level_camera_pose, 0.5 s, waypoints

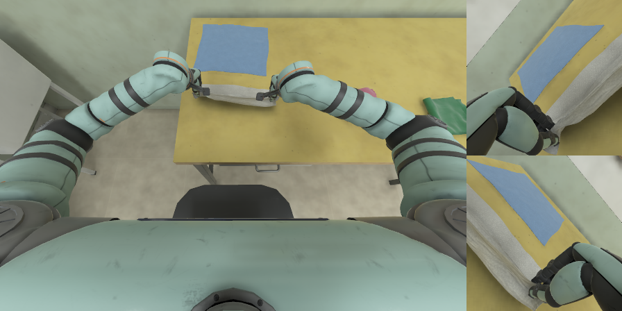R 138 458 375, 0 100 4, 5 -4 100, 0, tips 14 31 105, 18 43 106, 3 41 105. L -124 457 398, 0 100 3, -10 3 -99, 0, tips 11 -29 104, 18 -40 105, 3 -40 105. Base. Head 0 63. Camera 1325, 0 95 32, 100 0 0
R534615344500600504505496600000t500500500i500500500m500500500 L469614349500600503490503401000t500500500i500500500m500500500 B500500500 E500500

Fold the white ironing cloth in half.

R535596347500600503503497600000t504535480i497476487m501488493 L469596350500600503496503400000t506465482i497522487m501512494 E500499
